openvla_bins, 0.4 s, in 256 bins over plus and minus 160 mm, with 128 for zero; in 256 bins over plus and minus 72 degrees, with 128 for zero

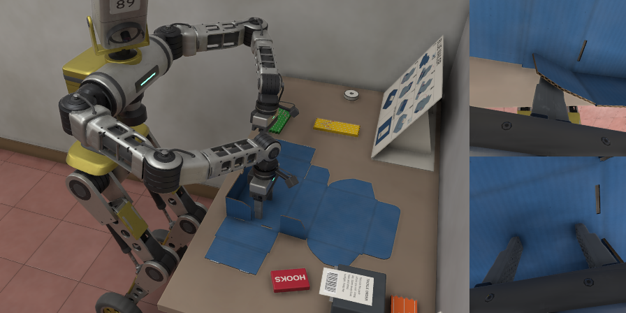R 83 138 1376, 1 78 62, -39 58 -72, 70. L 88 -32 1539, -8 88 47, -39 41 -83, 0. Base. Camera 985, -1 -78 -63

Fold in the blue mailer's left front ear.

128 128 128 128 128 128 163 141 155 95 128 128 128 0 128 128 128
